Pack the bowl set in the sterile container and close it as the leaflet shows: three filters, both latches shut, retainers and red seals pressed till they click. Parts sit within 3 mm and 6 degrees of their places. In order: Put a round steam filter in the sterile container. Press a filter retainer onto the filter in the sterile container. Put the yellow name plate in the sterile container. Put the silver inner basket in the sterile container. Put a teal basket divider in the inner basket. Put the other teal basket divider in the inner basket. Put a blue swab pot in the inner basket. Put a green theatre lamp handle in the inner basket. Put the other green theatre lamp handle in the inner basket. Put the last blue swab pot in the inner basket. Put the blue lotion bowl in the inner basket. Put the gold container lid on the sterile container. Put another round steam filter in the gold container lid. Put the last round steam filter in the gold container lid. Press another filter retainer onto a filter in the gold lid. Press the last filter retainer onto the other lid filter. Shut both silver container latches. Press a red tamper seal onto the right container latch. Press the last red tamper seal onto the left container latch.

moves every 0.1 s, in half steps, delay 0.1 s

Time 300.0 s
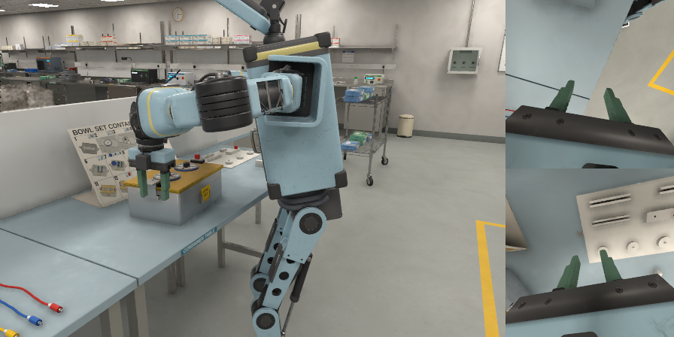C516 R451585698499600500541500591038e527523708 L437588479499600500593501464056e489520423

R532520599e532506495
R536524598502502499500e522506496
R538522597
R538522597
R540524596501502502500
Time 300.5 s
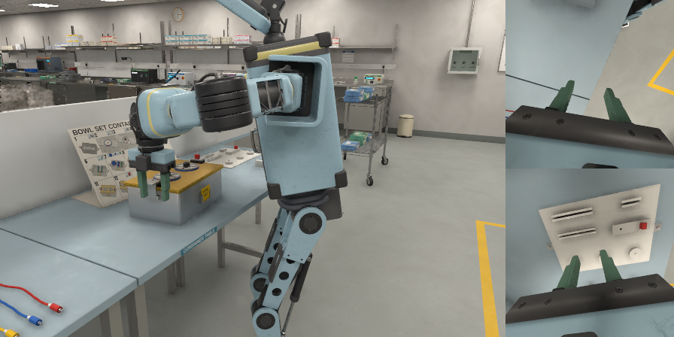C516 R460591725499600500542500591038e534525707 L437588479500600500593500464056e489520423

R541532595
R542536592500502500500
R539542589
R536548578502502499500
R525544554
